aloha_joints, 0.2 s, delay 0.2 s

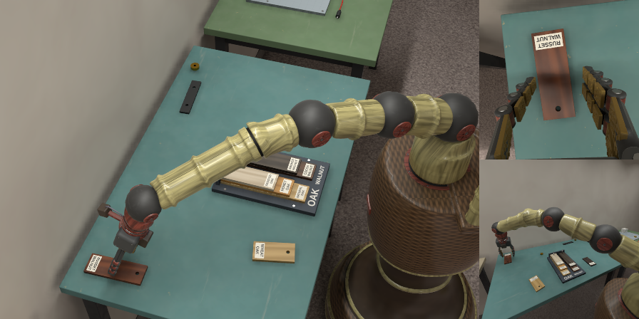R joints -23 65 -2 44 -15 57 -130, 894 302 54, 33 -9 -94, -35 -94 -3, 70. Torso joints 157. Base. Camera 579 1215 1487, 1 -65 -76, -100 0 -1
[-0.400, 1.138, -0.027, 0.760, -0.259, 0.997, -2.266, 0.53, 0.157, 0.000, 0.000, 0.000]

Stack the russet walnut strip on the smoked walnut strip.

[-0.405, 1.186, -0.046, 0.699, -0.259, 1.015, -2.364, 0.53, 0.157, 0.000, 0.000, 0.000]
